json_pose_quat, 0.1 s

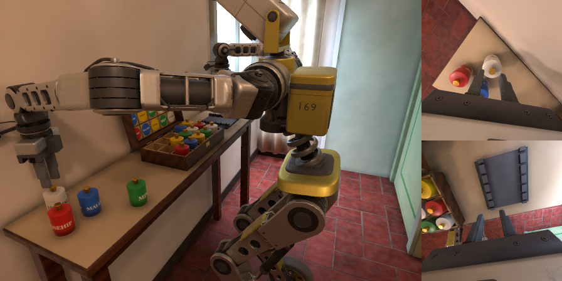R 345 -302 143, 0 0 -100, -1 -100 0, 34. L 495 458 98, 0 0 -100, 49 -87 0, 34. Base. Camera -134 808 436, 41 -83 -39, -90 -43 -3
{"right": {"position": [0.345, -0.302, 0.143], "rotation": [0.001, 1.000, -0.007, -0.001], "gripper": 0.034}, "left": {"position": [0.495, 0.458, 0.098], "rotation": [0.001, 0.968, 0.251, 0.000], "gripper": 0.034}, "base": [0.000, 0.000, 0.000]}

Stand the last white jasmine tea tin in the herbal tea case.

{"left": {"position": [0.495, 0.458, 0.095], "rotation": [0.000, 0.968, 0.251, 0.002]}}
